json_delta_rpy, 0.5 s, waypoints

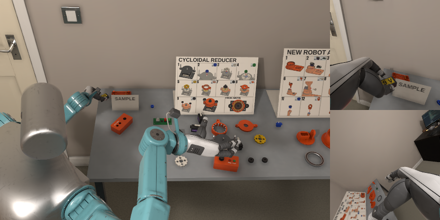R 487 -388 503, 97 8 -22, 4 -98 -20, 96, tips 15 -12 123, 21 106 124, 4 106 125. L 588 305 140, 70 -19 -69, -26 -97 0, 10, tips 18 -30 124, 15 -65 125, 6 -45 62. Base. Camera -119 -664 1216, 55 45 -70, 66 -75 4

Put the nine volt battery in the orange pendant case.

{"right": {"position": {"x": 0.2, "y": -0.4, "z": -0.1}, "rotation": {"roll": 0.0, "pitch": 0.1, "yaw": -0.1}}, "left": {"position": {"x": -0.2, "y": -0.2, "z": 0.0}, "rotation": {"roll": 0.0, "pitch": 0.0, "yaw": -0.1}, "grip": 0.00, "thumb": {"thumb_x": 2.0, "thumb_y": -27.0, "thumb_z": -10.9}, "index": {"index_x": 4.8, "index_y": 26.9, "index_z": -11.0}, "middle": {"middle_x": 0.0, "middle_y": -0.1, "middle_z": 0.0}}, "base": {"forward": 0.0, "left": 119.4, "turn_left": -9.8}}
